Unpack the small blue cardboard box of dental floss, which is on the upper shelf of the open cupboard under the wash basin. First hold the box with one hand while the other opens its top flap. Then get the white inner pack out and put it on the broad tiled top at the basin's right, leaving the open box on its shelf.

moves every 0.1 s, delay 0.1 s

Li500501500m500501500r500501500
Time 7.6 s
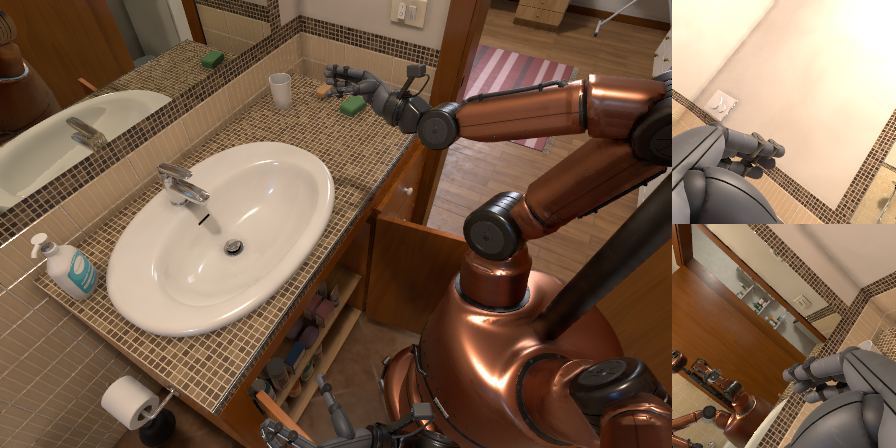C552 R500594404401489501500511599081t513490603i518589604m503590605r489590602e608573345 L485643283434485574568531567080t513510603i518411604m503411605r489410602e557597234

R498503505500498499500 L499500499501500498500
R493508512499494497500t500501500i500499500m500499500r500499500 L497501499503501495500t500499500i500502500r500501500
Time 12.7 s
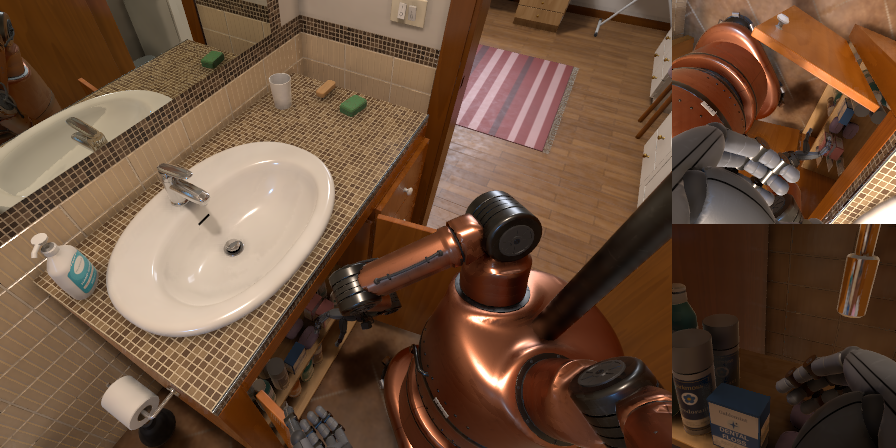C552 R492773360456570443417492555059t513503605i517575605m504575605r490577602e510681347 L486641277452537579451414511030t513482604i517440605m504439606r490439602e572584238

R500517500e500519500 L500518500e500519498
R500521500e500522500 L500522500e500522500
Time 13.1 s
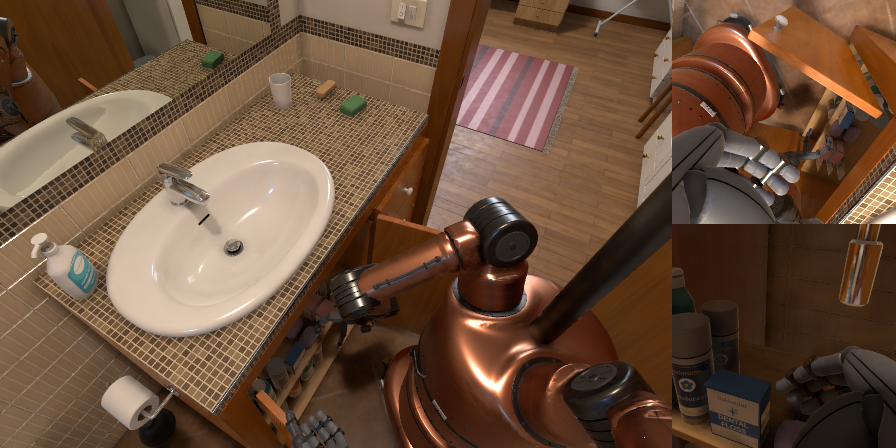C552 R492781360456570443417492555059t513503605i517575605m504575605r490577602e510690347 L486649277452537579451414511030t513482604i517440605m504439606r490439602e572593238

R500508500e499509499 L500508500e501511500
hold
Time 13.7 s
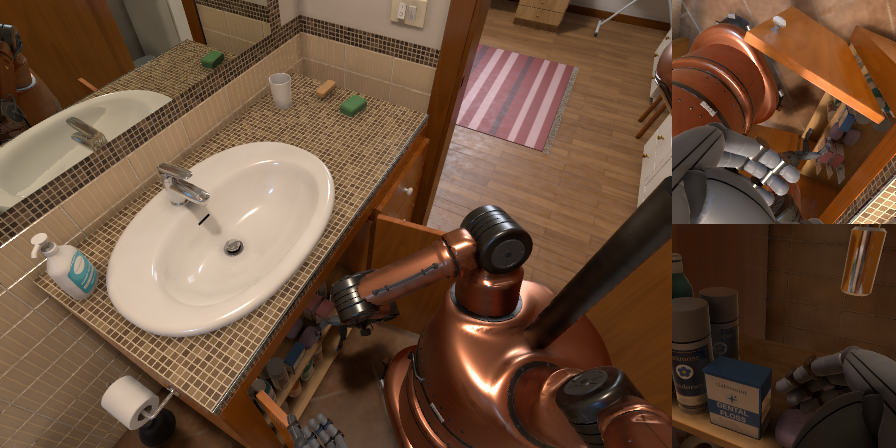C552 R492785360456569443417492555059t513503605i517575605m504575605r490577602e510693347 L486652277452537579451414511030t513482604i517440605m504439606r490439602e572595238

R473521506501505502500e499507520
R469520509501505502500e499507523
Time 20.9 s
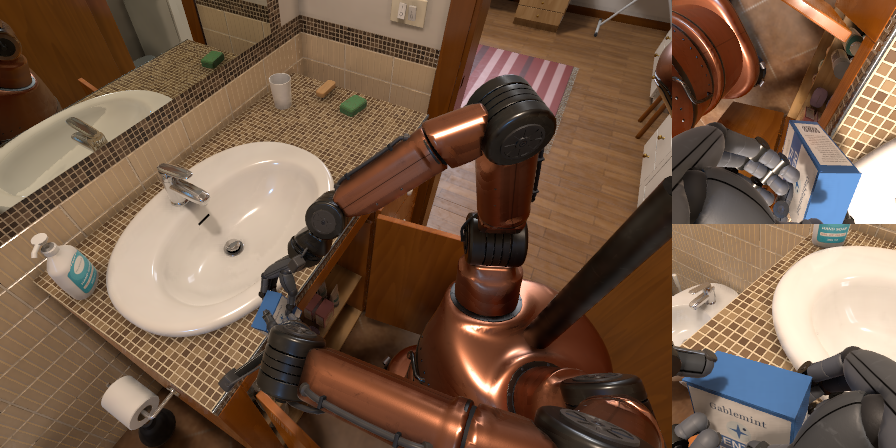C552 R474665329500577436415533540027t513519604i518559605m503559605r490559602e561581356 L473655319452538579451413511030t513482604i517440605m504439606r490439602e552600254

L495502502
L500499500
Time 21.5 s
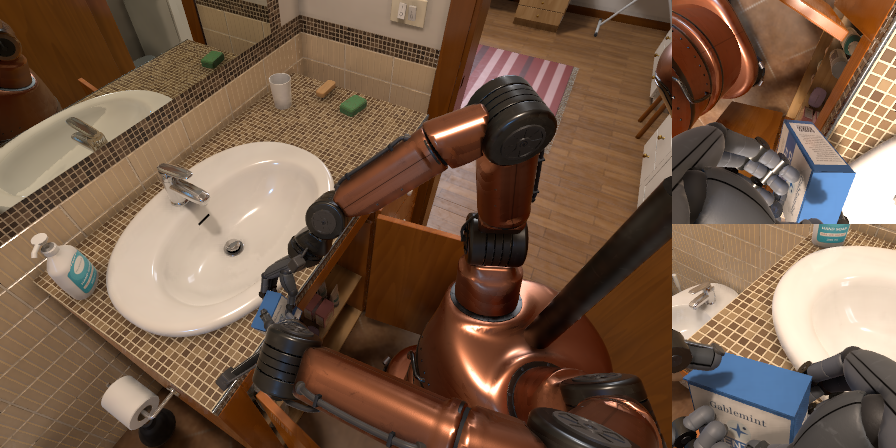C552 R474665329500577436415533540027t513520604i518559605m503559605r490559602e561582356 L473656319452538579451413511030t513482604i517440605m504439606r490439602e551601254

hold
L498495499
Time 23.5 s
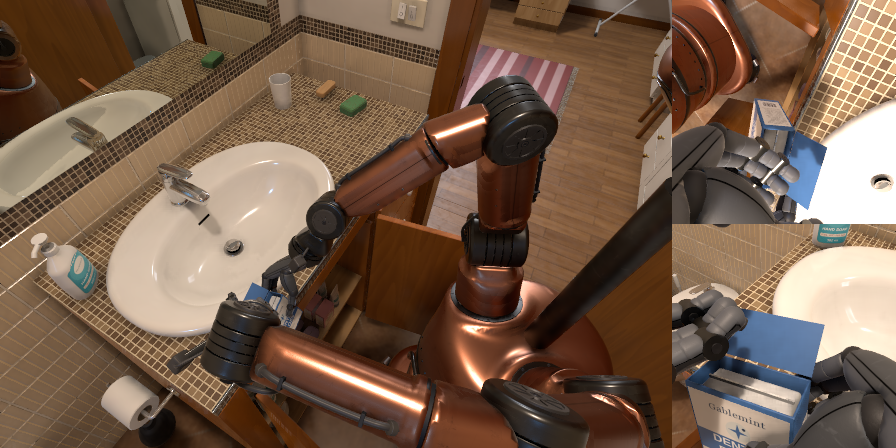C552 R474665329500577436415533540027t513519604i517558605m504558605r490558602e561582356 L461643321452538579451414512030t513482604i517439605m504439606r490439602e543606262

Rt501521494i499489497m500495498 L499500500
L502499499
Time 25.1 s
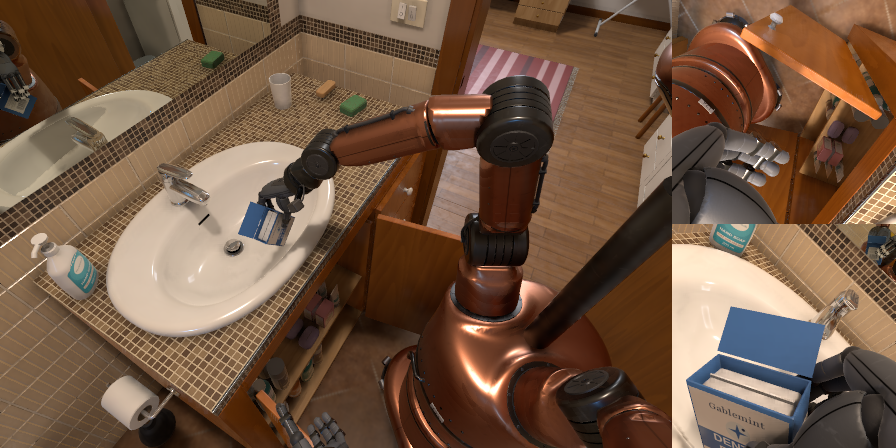C552 R470658383494599487412501547027t513519604i516558605m504558604r490558602e561581355 L487652277452537579451413511075t512505605i518417606m503417606r490417602e572595239

R500500550517500501500 Lm500499499
R501501550517501501500
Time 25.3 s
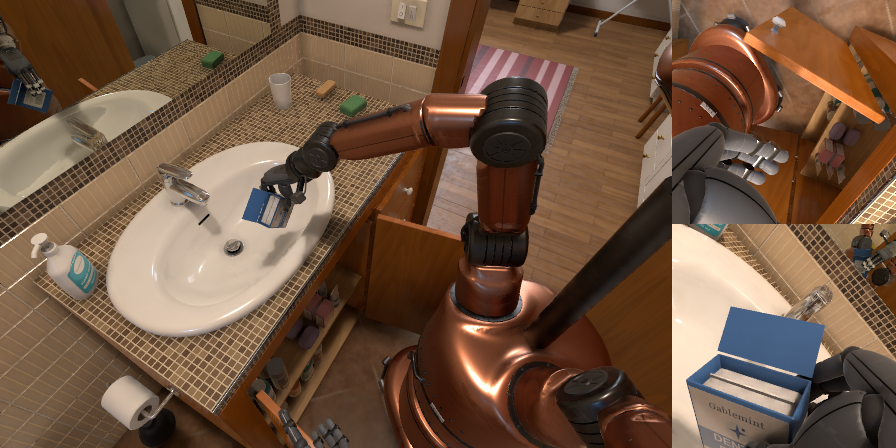C552 R470658394494600500412495547027t513519604i516558605m504558604r490558602e559582355 L487652277452537579451413511076t512505604i518417606m503417606r490416602e572595239

R503501549517501501500 L500500501500499500500
R504501549517500501500
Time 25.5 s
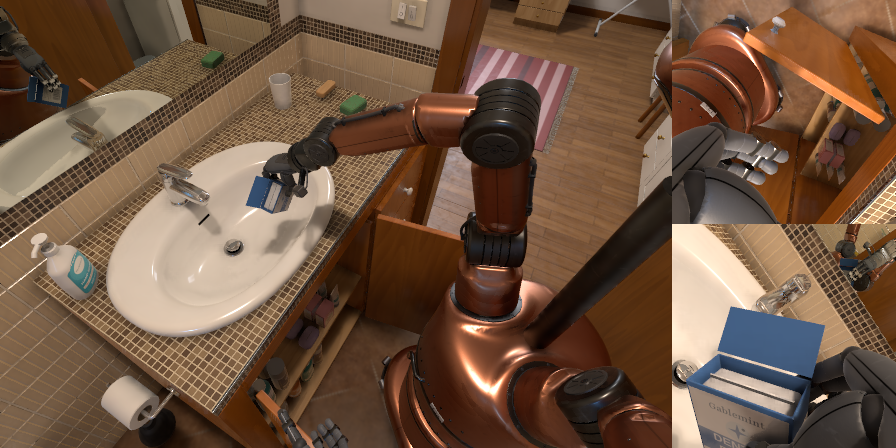C552 R471659406494599512412488546027t513519604i516558605m504558604r490558602e557583355 L486652277451537579451413511076t512505604i518417606m503416605r490416602e572595239

R505502550517500501500
R506503550517500501500 L500499500
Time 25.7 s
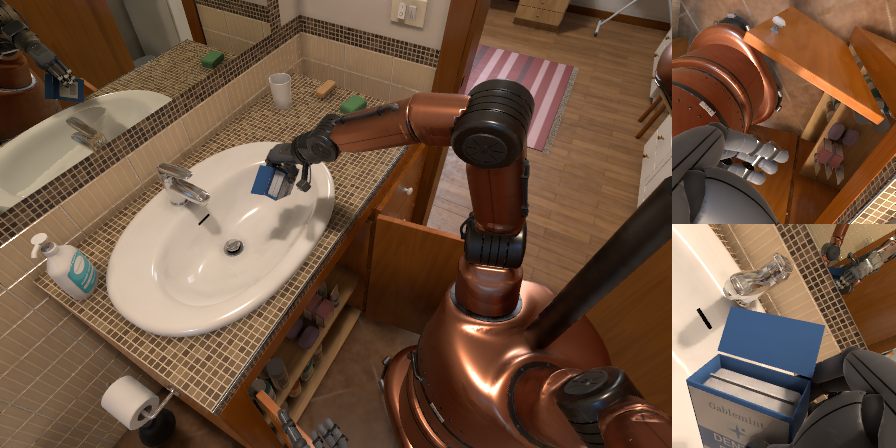C552 R472659417493597525412482544027t513519604i516558605m504558604r490558602e554583357 L486652277451537579451413511076t512505604i518417606m503416605r490416602e572595239

R508503549517500500500
R509503548516499499500
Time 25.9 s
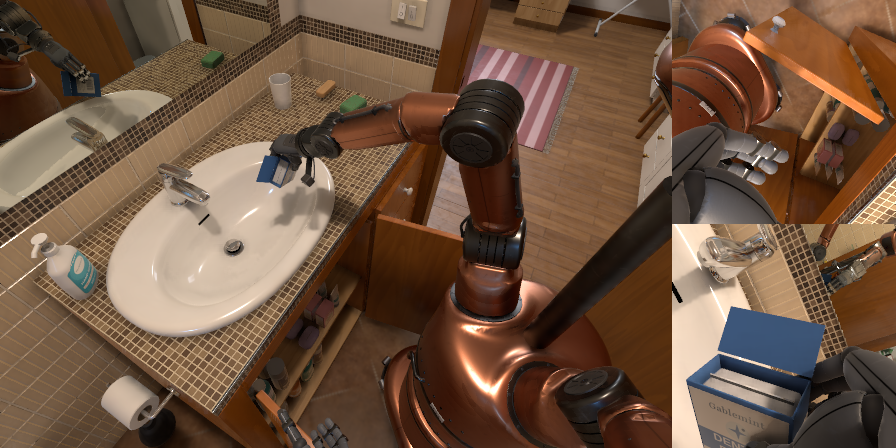C552 R474660428493593537412477542027t513519604i516558605m504558604r490558602e551585359 L486652277451537579451413511076t512505604i518417606m503416605r490416602e572595239

R512504549516499499500
R514504549516499499500
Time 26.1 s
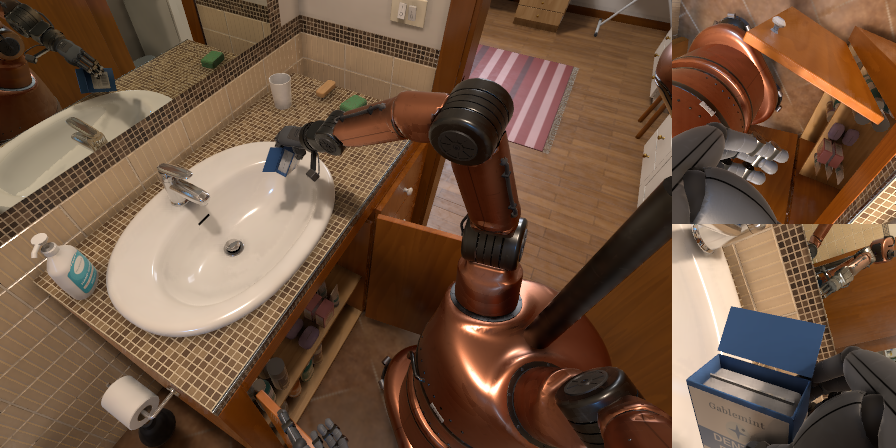C552 R476660439494588547411473538027t513519604i516558605m504558604r490558602e548586362 L486652277451537579451413511076t512505604i518417606m503416605r490416602e572595239

R516505548515499498500
R519505547514499497500
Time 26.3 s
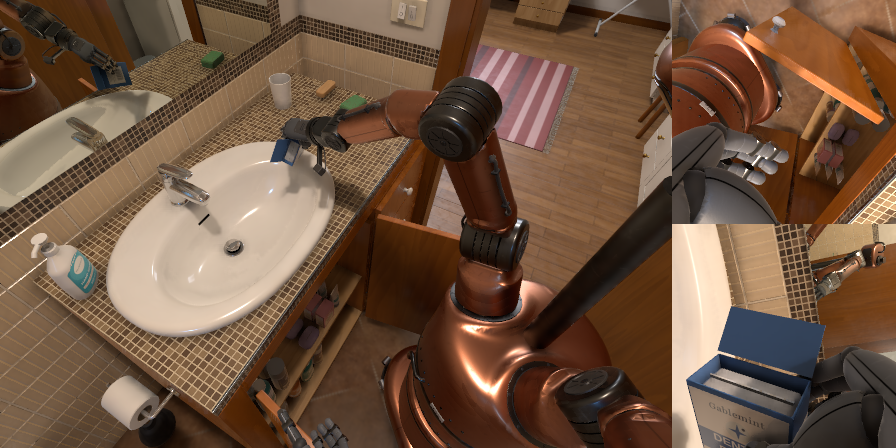C552 R480661450495582557411471534027t513519604i516558605m504558604r490558602e545587366 L486652277451537579451413511076t512505604i518417606m503416605r490416602e572595239

R521504546514499497500
R523505545513499496500
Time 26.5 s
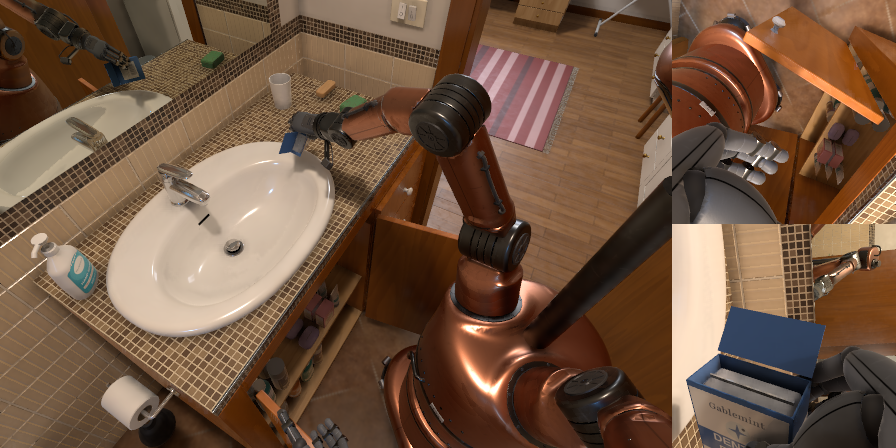C552 R485662460496576565409470530027t513519604i516558605m504558604r490558602e543589371 L486652277451537579451413511076t512505604i518417606m503416605r490416602e572595239

R525506544512498494500
R527506543511498492500
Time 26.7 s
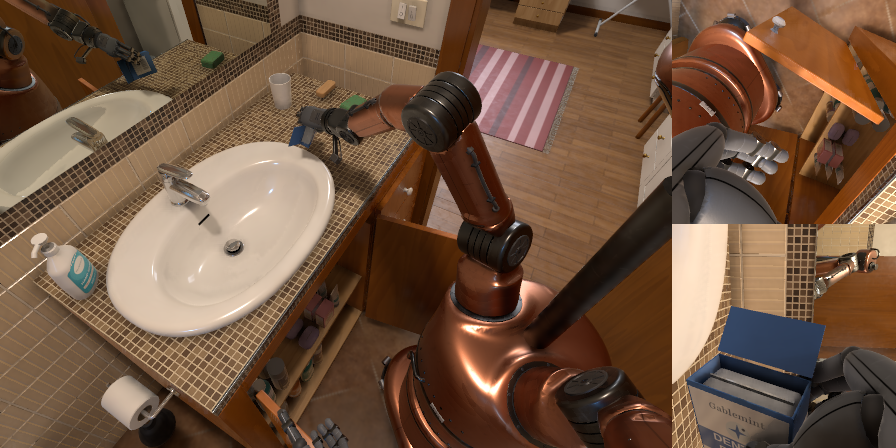C552 R490663470498569572408471526027t513519604i516558605m504558604r490558602e542591377 L486652277451537579451413511076t512505604i518417606m503416605r490416602e572595239

R529507542510498491500
R531509540509497490500
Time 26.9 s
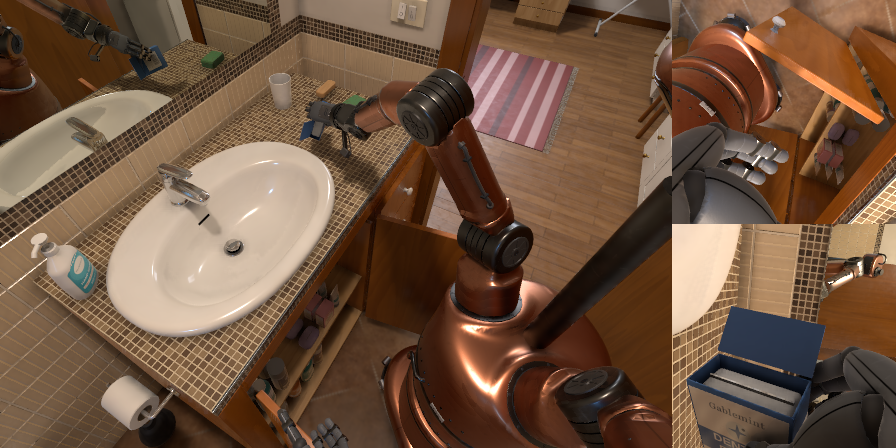C552 R497664479502564577406476522027t513519604i516558605m504558604r490558602e541593382 L486652277451537579451413511076t512505604i518417606m503416605r490416602e572595239

R534510538508497488500
R536510535506497487500
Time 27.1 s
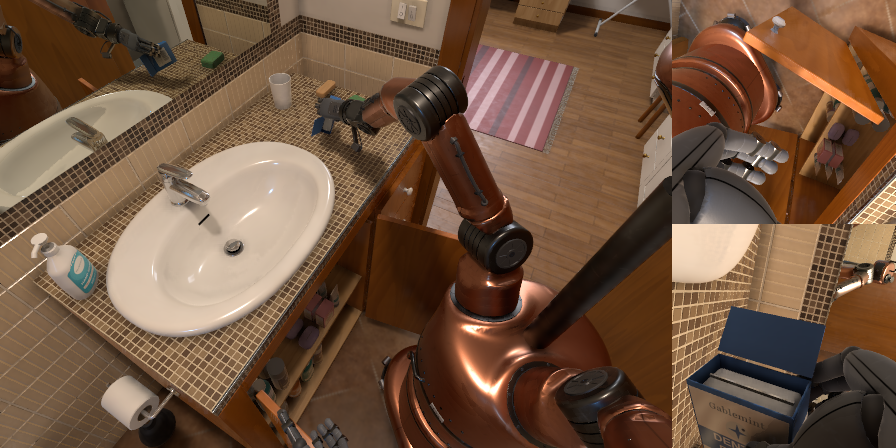C552 R505666487505558581403483519027t513519604i516558605m504558604r490558602e541595388 L486652277451537579451413511076t512505604i518417606m503416605r490416602e572595239

R538510533504496486500
R537508529502497486500
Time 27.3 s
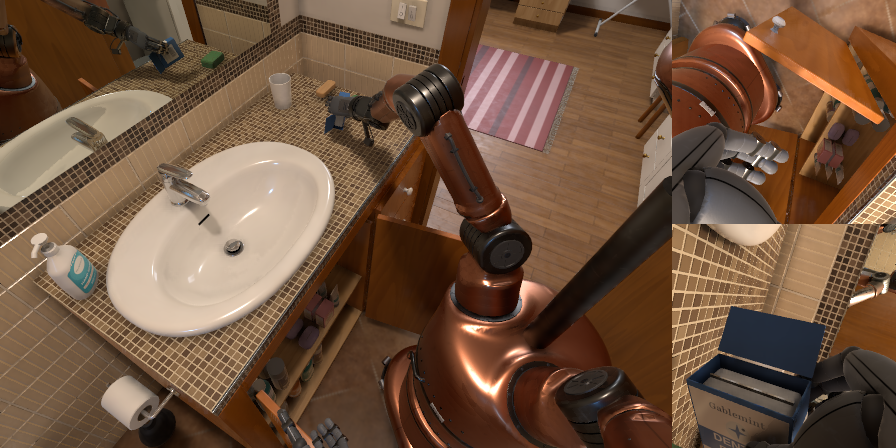C552 R513668494509555583401493515027t513519604i516558605m504558604r490558602e542596394 L486652277451537579451413511076t512505604i518417606m503416605r490416602e572595239

R524504517501498491500
R509501505
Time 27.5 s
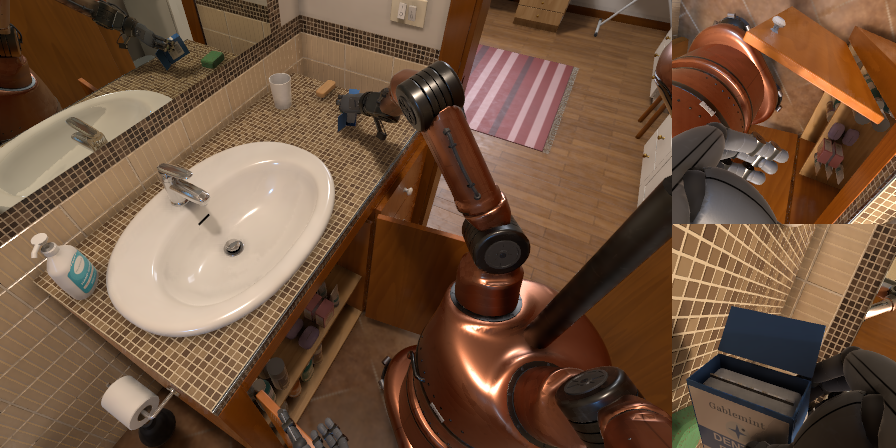C552 R519669499512554584401501514027t513519604i516558605m504558604r490558602e544597397 L487652277451537579451413511076t512505604i518417606m503416605r490416602e572595239

hold
hold
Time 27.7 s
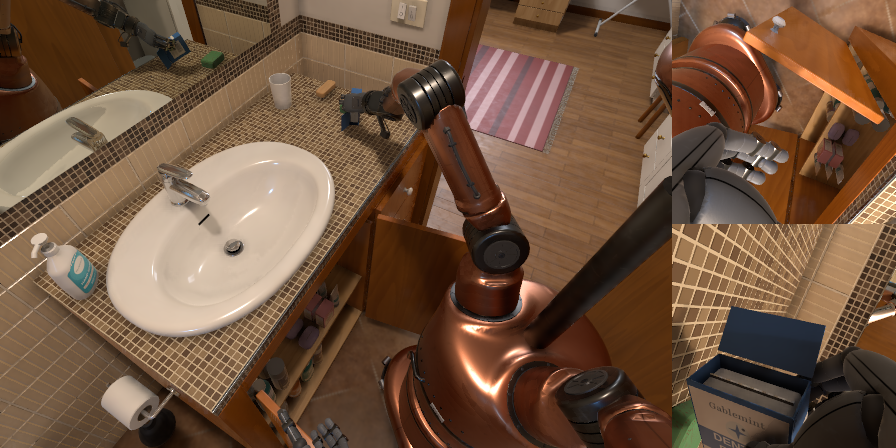C552 R520669498512553584401501513027t513519604i516558605m504558604r490558602e544597397 L486652277451537579451413511076t512505604i518417606m503416605r490416602e572595239

R500503496505499498500
R500507492510497497500
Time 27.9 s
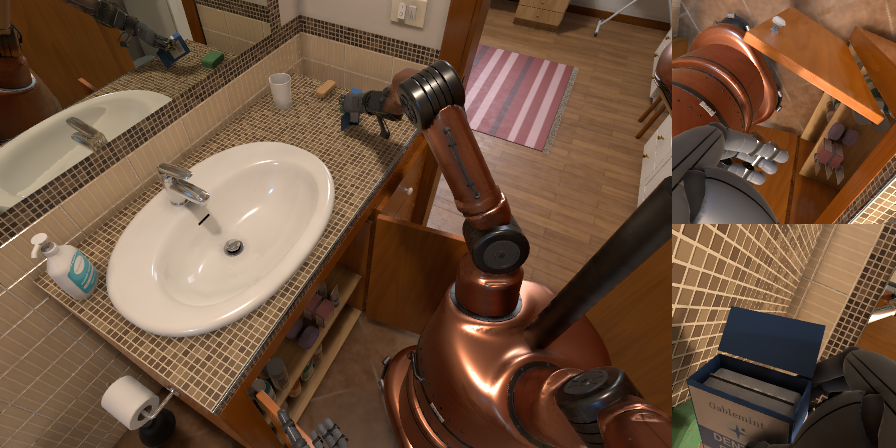C552 R520669498512551585401502513027t513519604i516558605m504558604r490558602e542598396 L487652277451537579451413511076t512505604i518417606m503416605r490416602e572595239

R499508490514498497500
R500508491516499498500
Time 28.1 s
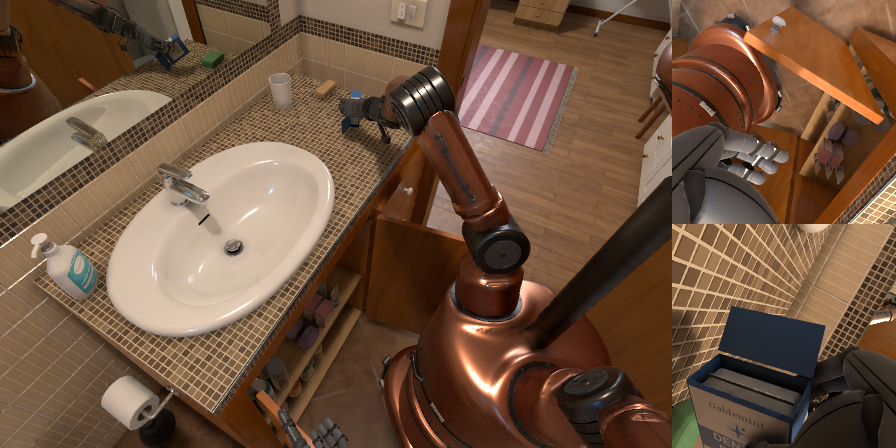C552 R519671496511542590401503511027t513519604i516558605m504558604r490558602e536601394 L486652277451537579451413511076t512505604i518417606m503416605r490416602e572595239

R500507492515500498500
R500506493514500499500
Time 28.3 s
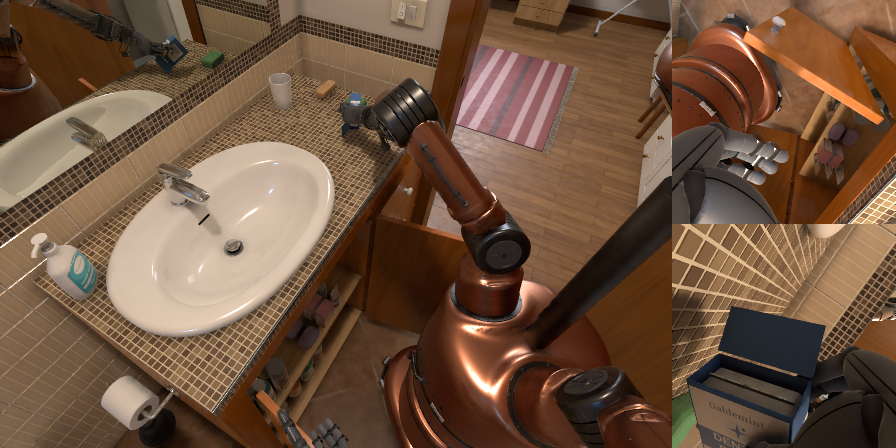C552 R519672494512532594401503511027t513519604i516558605m504558604r490558602e530605392 L486652277451537579451413511076t512505604i518417606m503416605r490416602e572595239

R500503494511500499500
R501501496506500499500
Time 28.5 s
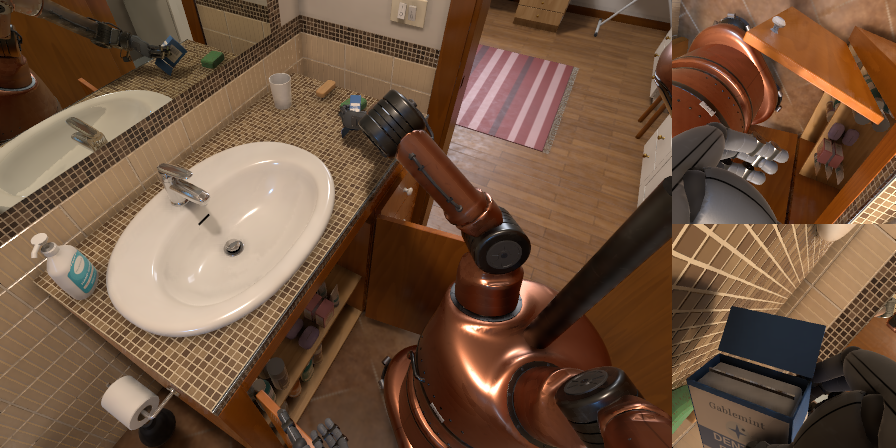C552 R519673493512523597401503511027t513519604i516558605m504558604r490558602e525609391 L486652277451537579451413511076t512505604i518417606m503416605r490416602e572595239

R500500498503500500500
hold
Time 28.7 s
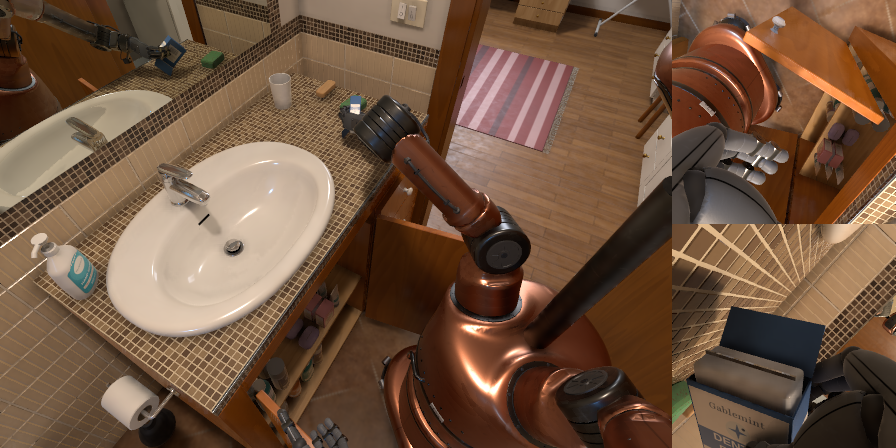C552 R519673493512521597401503511027t513519604i516558605m504558604r490558602e524610390 L486652277451537579451413511076t512505604i518417606m503416605r490416602e572595239

R500500501
R501500503499500500500
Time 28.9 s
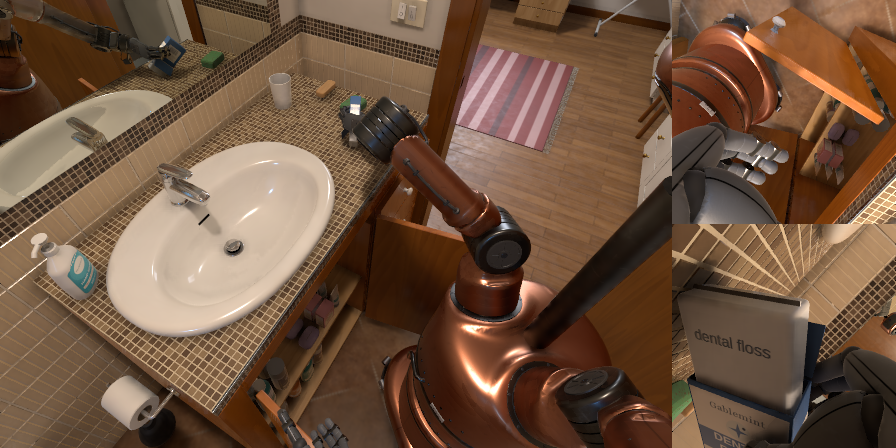C552 R519673493512520597401503511026t513519604i516558605m504558604r490558602e524611390 L486652277451537579451413511076t512505604i518417606m503416605r490416602e572595239

R501502507496500501500
R501503510492500501500
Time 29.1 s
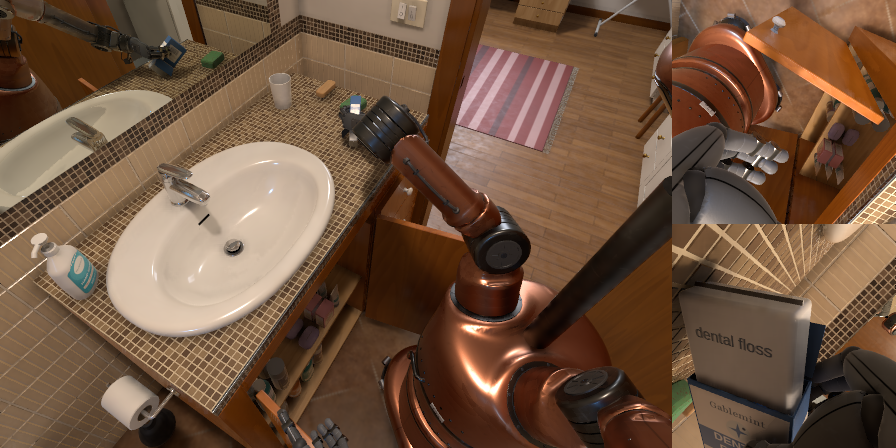C552 R519673494512523597401503511026t513519604i516558605m504558604r490558602e525610392 L486652277451537579451413511076t512505604i518417606m503416605r490416602e572595239

R501502513491500500500t500520494i501489497m499496499r499497499
R502501515491500501500
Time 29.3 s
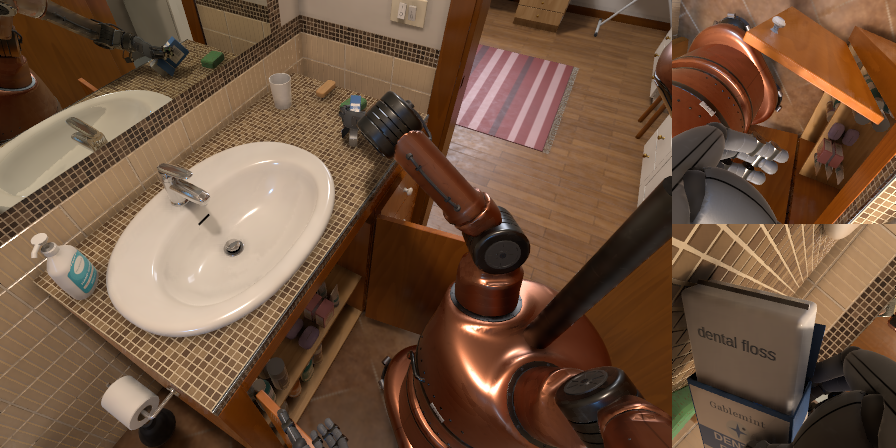C552 R519674497512529595401503511026t513519604i517558605m504558604r490558602e528609394 L486652277451537579451413511076t512505604i518417606m503416605r490416602e572595239

R502502515492500501500
R502502516494500500500
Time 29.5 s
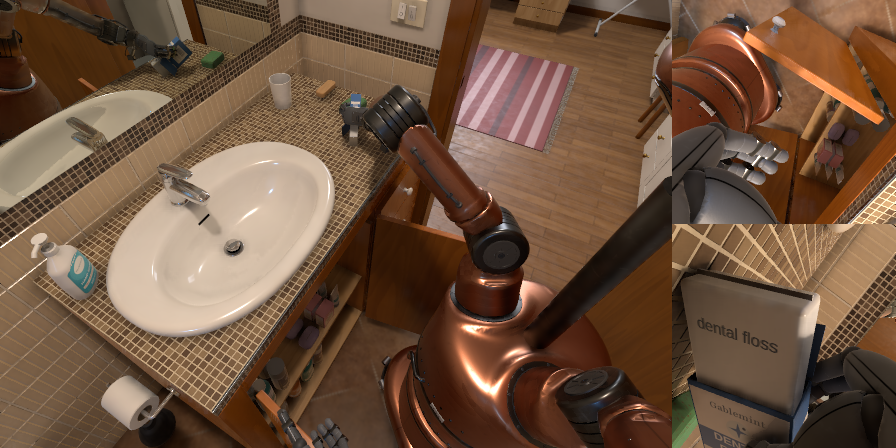C552 R520675500511535593401503511026t513519604i518558605m503558604r489558602e530608397 L486652277451537579451413511076t512505604i518417606m503416605r490416602e572595239

R502501517496500500500
R502501518497500501500
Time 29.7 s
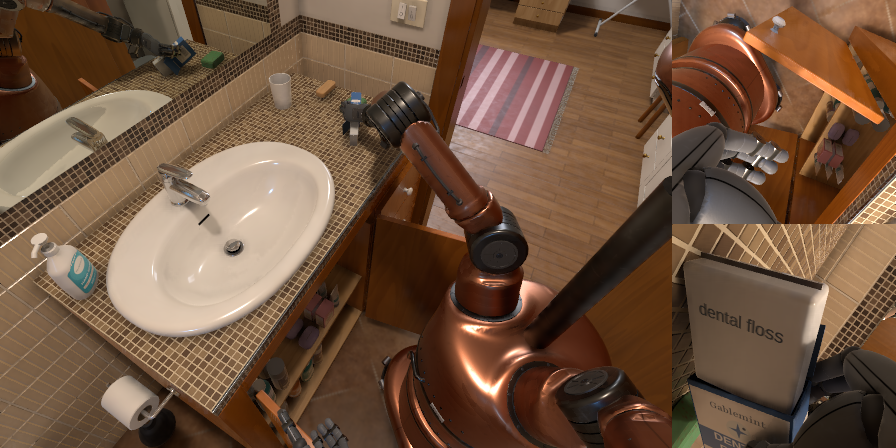C552 R520675504511538592401503511026t513519604i518558605m503558604r489558602e532609400 L486652277451537579451413511076t512505604i518417606m503416605r490416602e572595239

R502499521496500501500
R502498522496500500500
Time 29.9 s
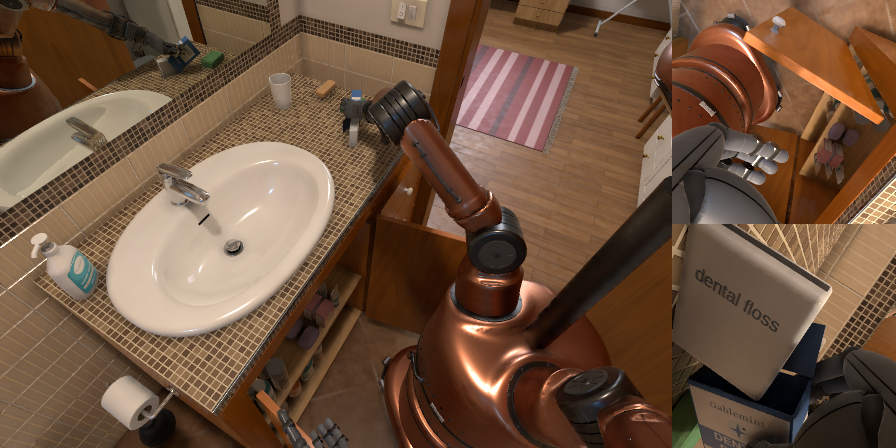C552 R521675508511540591401503511026t513519604i518558605m503558604r489558602e533610403 L486652277451537579451413511076t512505604i518417606m503416605r490416602e572595239

R502498515
R501499505499500500500
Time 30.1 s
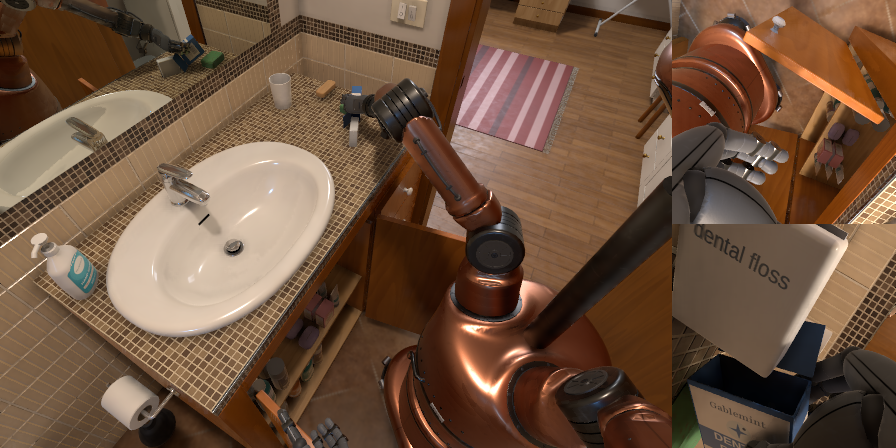C552 R521674512511542590401503511026t513519604i518558605m503558604r489558602e534611406 L486652277451537579451413511076t512505604i518417606m503416605r490416602e572595239

R500499500
hold
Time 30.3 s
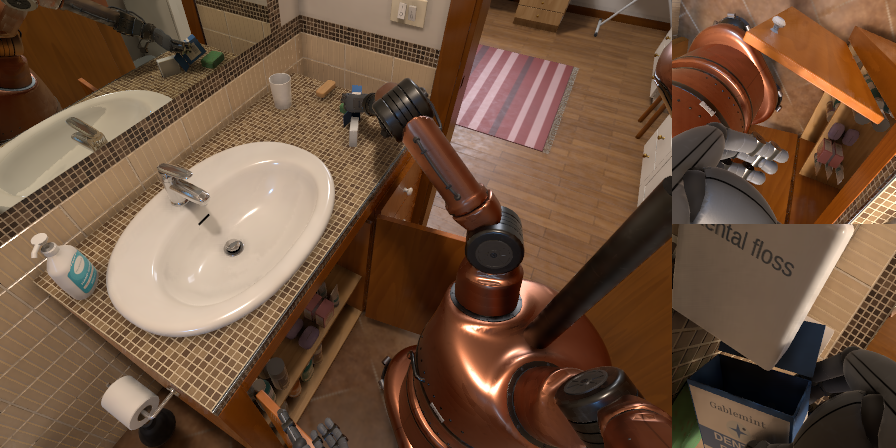C552 R521674512511542590401503511026t513519604i518558605m503558604r489558602e534611406 L486652277451537579451413511076t512505604i518417606m503416605r490416602e572595239

R500498500
R500489502497500500500
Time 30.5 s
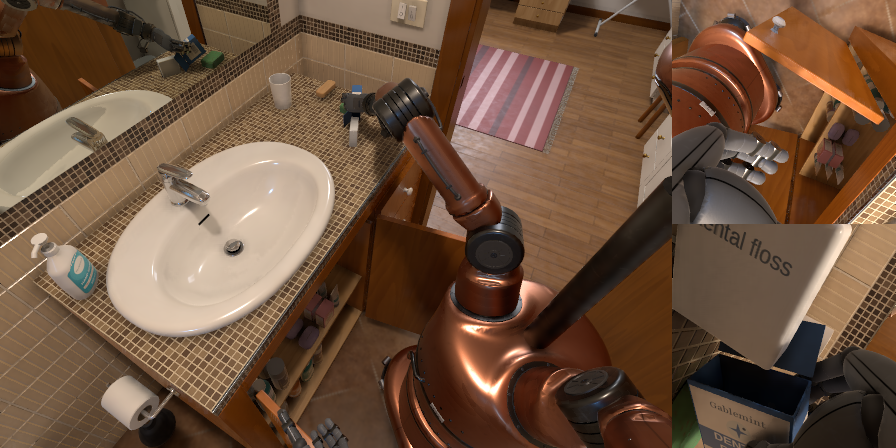C552 R521674512511542590401503511026t513519604i518558605m503558604r489558602e535611406 L486652277451537579451413511076t512505604i518417606m503416605r490416602e572595239

R499476502494500501500
R493464497492503500500
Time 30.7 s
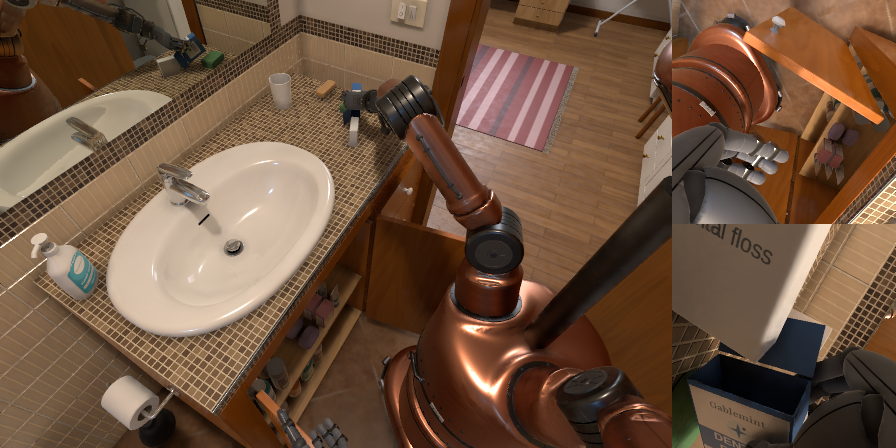C552 R521670513511546588401503511026t513519604i518558605m503558604r489558602e538607406 L486652277451537579451413511076t512505604i518417606m503416605r490416602e572595239

R485459488492508499500
R477466474495512498500e512473471
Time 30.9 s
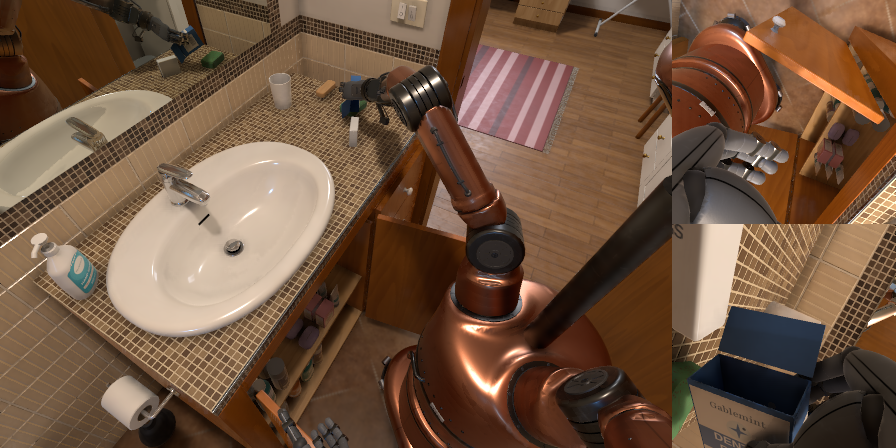C552 R518661510516551584401505516026t513519604i518558605m503558604r489558602e544600402 L487652277451537579451413511076t512505604i518417606m503416605r490416602e572595239

R475477461497515497500e494482460
R480485452497514497500
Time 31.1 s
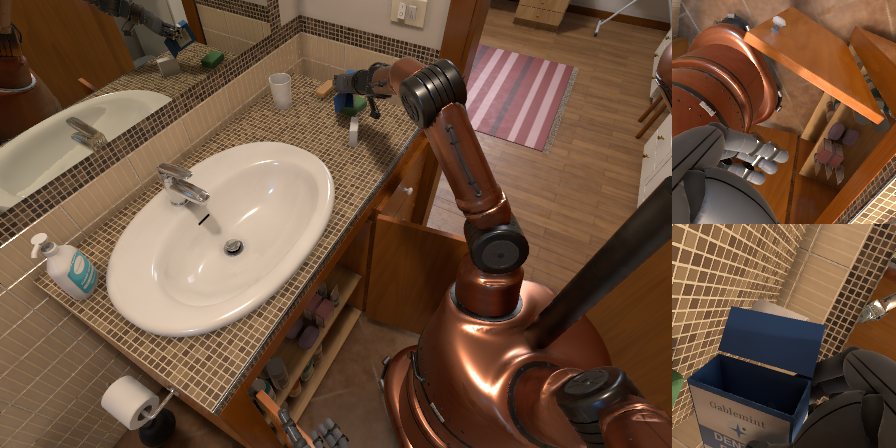C552 R513657503526553581404507526026t513519604i518558605m503558604r489558602e543596394 L486652277451537579451413511076t512505604i518417606m503416605r490416602e572595239

R488487448496512497500
R498490448495510497500
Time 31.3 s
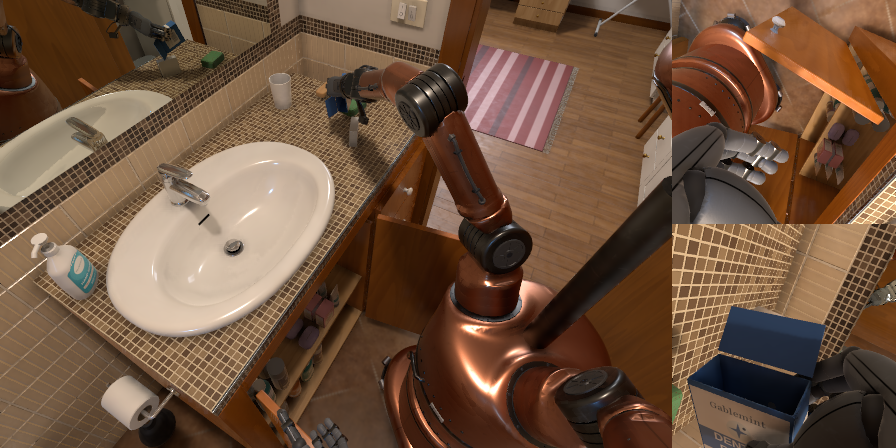C552 R510654491534555576407510535026t513519604i518558605m503558604r489558602e542593384 L486652277451537579451413511076t512505604i518417606m503416605r490416602e572595239

R503495447495509497500t499520494
R506498448495508496500
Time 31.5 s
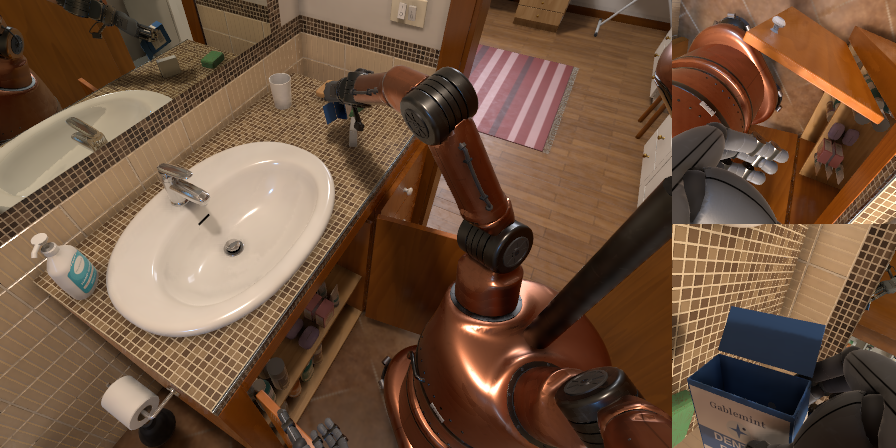C552 R511654480540558571409514540026t513519604i518558605m503558604r489558602e543590374 L487652277451537579451413511076t512505604i518417606m503416605r490416602e572595239

R508500448495508496500
R511503448495507497500
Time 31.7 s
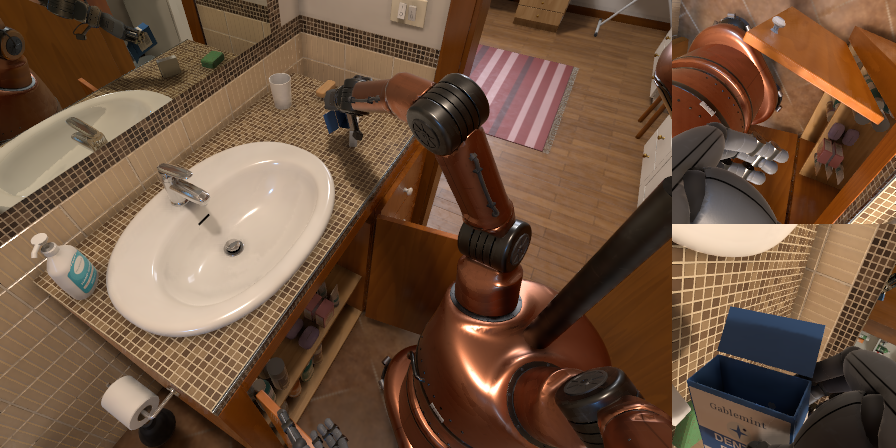C552 R512654468546559567412518544026t512519604i518558605m503558605r489558602e545588366 L486652277451537579451413511076t512505604i518417606m503416605r490416602e572595239

R513506448495506497500
R514507449495505497500
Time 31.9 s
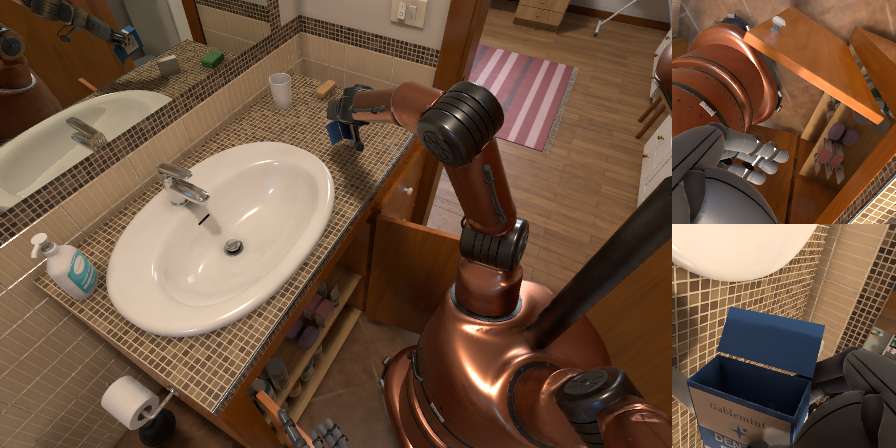C552 R514655457550561562414522547026t512519604i518558605m503558605r489558602e547586358 L486652277451537579451413511076t512505604i518417606m503416605r490416602e572595239

R515508450495505498500
R515510451495506499500
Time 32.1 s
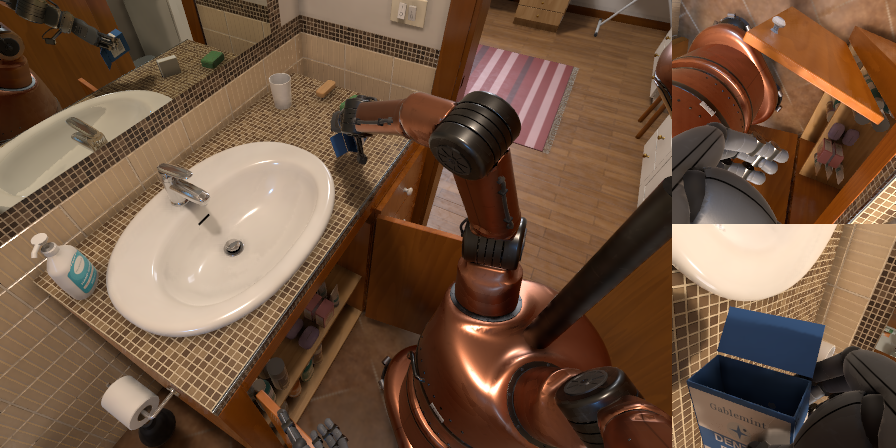C552 R517657446553562558416525549026t512519604i518558605m503558605r489558602e551586350 L486652277451537579451413511076t512505604i518417606m503416605r490416602e572595239

R515512451495506499500
R515514451494505499500
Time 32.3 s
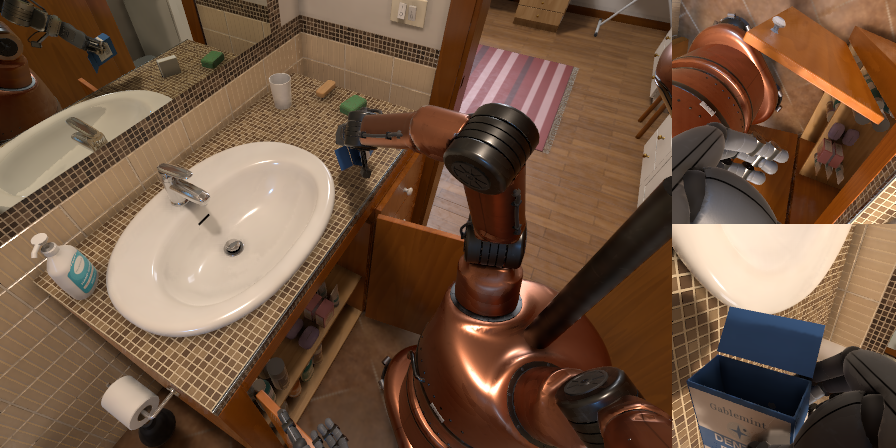C552 R520660435555563554419527552026t512519604i518558605m503558605r489558602e554586342 L486652277451537579451413511076t512505604i518417606m503416605r490416602e572595239

R514516451494505500500
R511518453494505501500
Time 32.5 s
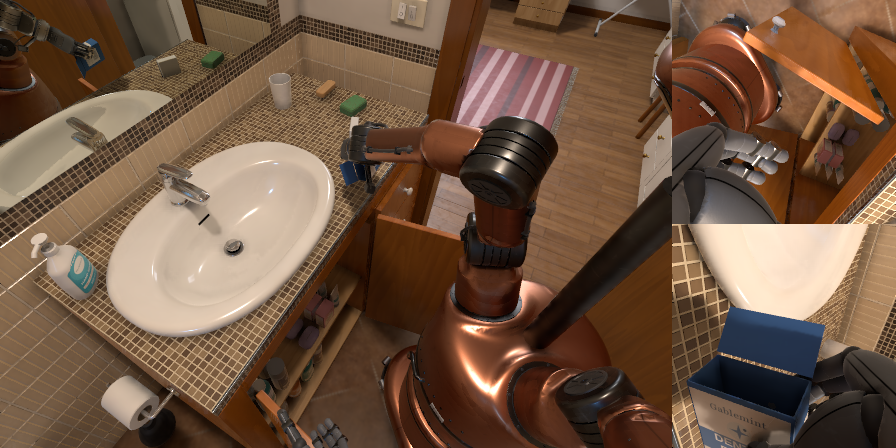C552 R523663424557566549421529553026t512519604i518558605m503558605r489558602e559586336 L486652277451537579451413511076t512505604i518417606m503416605r490416602e572595239

R508521453494505501500
R506525454494504501500
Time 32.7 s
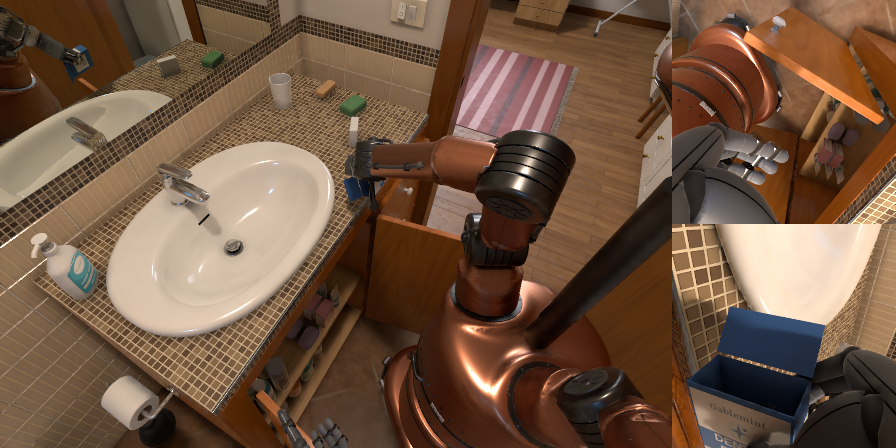C552 R525668413558568544422531555026t512519604i518558605m503558605r489558602e562587331 L486652277451537579451413511076t512505604i518417606m503416605r490416602e572595239

R504527455494504502500
R501529456493504502500
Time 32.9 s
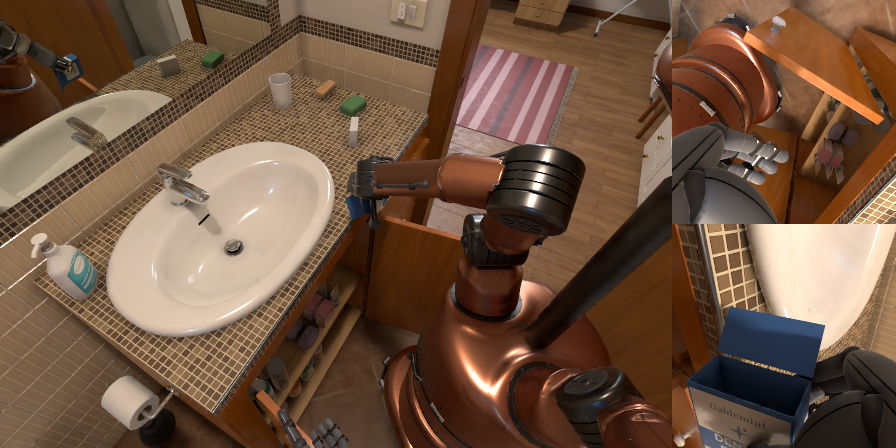C552 R526674403559570540423532556026t512519604i518558605m503558605r489558602e564589327 L486652277451537579451413511076t512505604i518417606m503416605r490416602e572595239

R498532458493504503500
R495535461494504504500
